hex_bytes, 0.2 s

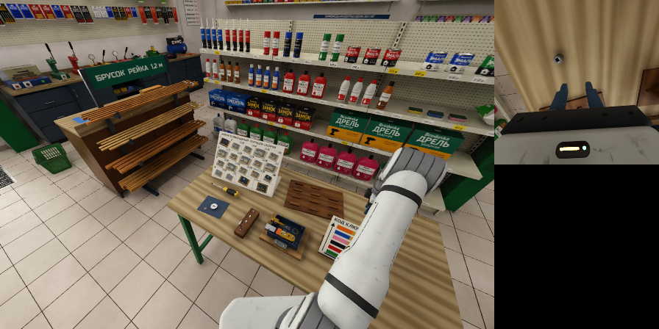R 587 730 539, 0 100 1, -57 1 -82, 34. Base. Camera 824, 0 64 77, 100 0 0

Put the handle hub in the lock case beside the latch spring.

9A771681E7F880B817AFF800800800
